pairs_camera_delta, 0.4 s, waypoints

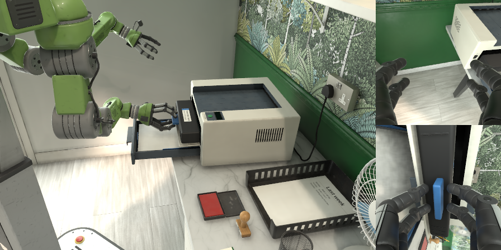R -62 -27 1310, 98 17 9, 19 -84 -50, 28, tips 18 -22 147, 18 21 146, -18 22 147, -18 -21 146. L -164 -369 1516, 84 47 26, -4 53 -85, 100, tips 18 58 147, 18 -58 147, -18 -57 147, -18 58 147. Camera 791, 0 -85 -53

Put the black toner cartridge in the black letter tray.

R: position x=+0 y=+0 z=+0 rotation rx=-0.2 ry=+0.2 rz=+0.0 grip=-10 thumb thumb_x=+0 thumb_y=+6 thumb_z=+0 index index_x=+0 index_y=-5 index_z=+0 middle middle_x=+0 middle_y=-5 middle_z=+0 ring ring_x=+0 ring_y=+4 ring_z=+0 | L: position x=+0 y=+0 z=+0 grip=-1 thumb thumb_x=+0 thumb_y=+1 thumb_z=+0 index index_x=+0 index_y=+0 index_z=+0 middle middle_x=+0 middle_y=+0 middle_z=+0 ring ring_x=+0 ring_y=+0 ring_z=+1
